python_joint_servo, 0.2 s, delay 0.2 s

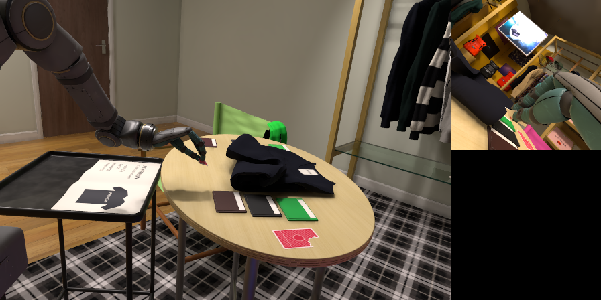R joints 18 49 -1 93 -98 76 143, 463 -346 883, -5 -74 -67, -5 -67 74, 0, tips 12 34 106, 19 43 106, 4 43 106. Torso joints 485. Camera -277 -382 1145, 95 -3 -31, 0 -100 8
arm.servo_j([0.323, 0.858, -0.013, 1.631, -1.716, 1.326, 2.488])
arm.gripper.move(0.000)
arm.move_thumb(0.012, 0.034, 0.106)
arm.move_index(0.019, 0.043, 0.106)
arm.move_middle(0.004, 0.043, 0.106)
torso.move(0.485)

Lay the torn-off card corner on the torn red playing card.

arm.servo_j([0.469, 0.812, -0.108, 1.709, -1.759, 1.189, 2.535])
arm.move_thumb(0.013, 0.041, 0.104)
arm.move_index(0.018, 0.036, 0.103)
arm.move_middle(0.004, 0.041, 0.104)
